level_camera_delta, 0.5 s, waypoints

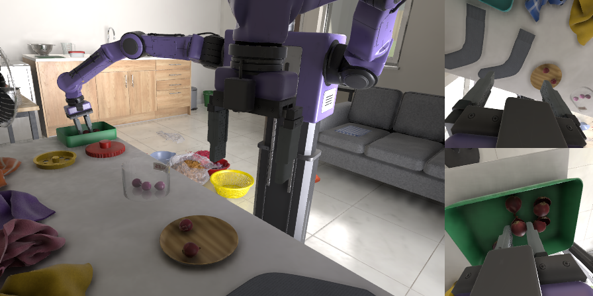R -572 414 1258, 14 98 13, 72 -19 67, 31. L 43 160 385, 0 100 0, -81 0 58, 94. Base. Camera 1234, 2 35 94, 100 -5 0

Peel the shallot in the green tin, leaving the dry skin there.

R500499499500500500506 L500500500 B500500500
